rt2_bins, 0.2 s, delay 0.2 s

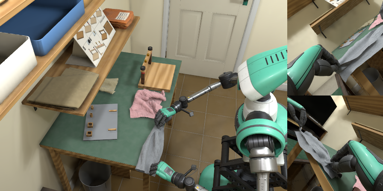R 546 -37 32, 42 57 -71, 41 57 71, 0, tips 13 39 125, 20 51 126, 4 49 125, -13 47 122, -28 49 110. L 505 264 37, 63 -23 -75, -69 27 -67, 0, tips 12 -46 123, 21 -49 125, 4 -50 127, -13 -47 122, -28 -49 110. Base. Camera 360 1049 1286, 19 -71 -67, -97 -26 0

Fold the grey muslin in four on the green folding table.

0 134 129 135 126 124 134 255 128 128 128 128 128 128 128 128 128 128 128 128 128 128 128 137 129 137 128 128 128 255 128 128 128 128 128 128 128 128 128 128 128 128 128 128 128 128 128 128
